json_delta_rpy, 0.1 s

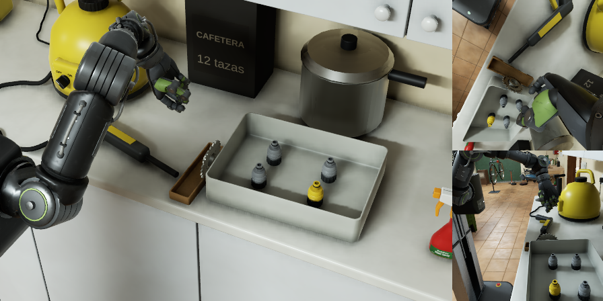R 504 -202 199, -2 -90 -44, 39 40 -83, 20, tips 18 26 98, 20 74 98, 6 50 71, -12 46 64, -26 44 58. Camera -658 -868 1222, 68 33 -65, 44 -90 0

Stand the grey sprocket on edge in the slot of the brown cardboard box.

{"done": true}
